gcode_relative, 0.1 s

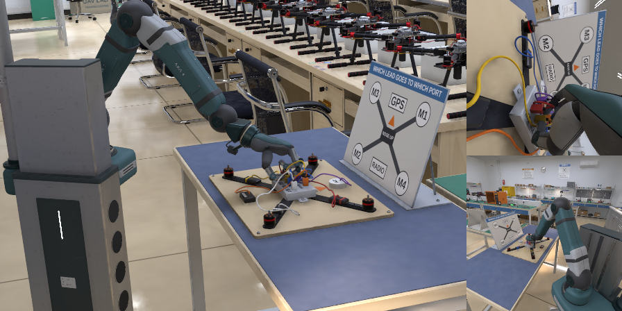R -10 -603 47, -47 -43 -77, 50 -85 17, 8, tips 18 31 106, 18 63 108, 7 44 73. Base. Camera -1809 -1079 705, 90 31 -30, 31 -95 -6

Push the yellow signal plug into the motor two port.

G91 G1 X-0.6 Y-0.8 Z7.9 A0.0 B0.0 C0.0 S8.0
M100 (thumb) -0.2 -1.9 -0.1
M100 (index) 0.3 1.8 0.1
M100 (middle) 0.0 -0.3 1.7
